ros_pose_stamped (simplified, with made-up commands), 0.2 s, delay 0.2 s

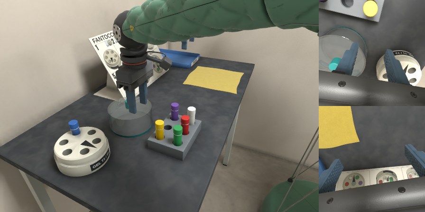R 760 26 229, 0 0 -100, 0 100 0, 110. L 797 436 154, 1 0 -100, 11 99 0, 46. Base. Camera 541 895 474, 32 -78 -53, -93 -37 -3
right_pose: {position: {x: 0.7600, y: 0.0261, z: 0.2285}, orientation: {x: 0.000, y: -1.000, z: 0.001, w: 0.001}}
right_gripper: {position: 0.1100}
left_pose: {position: {x: 0.7971, y: 0.4359, z: 0.1542}, orientation: {x: 0.056, y: 0.998, z: 0.001, w: 0.003}}
left_gripper: {position: 0.0464}
base: {forward: 0.0000, left: 0.0000, turn_left: 0.000}

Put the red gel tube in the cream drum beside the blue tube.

right_pose: {position: {x: 0.7599, y: 0.0262, z: 0.2287}, orientation: {x: 0.000, y: -1.000, z: 0.001, w: 0.001}}
left_pose: {position: {x: 0.7111, y: 0.3954, z: 0.1509}, orientation: {x: 0.056, y: 0.998, z: 0.000, w: -0.001}}
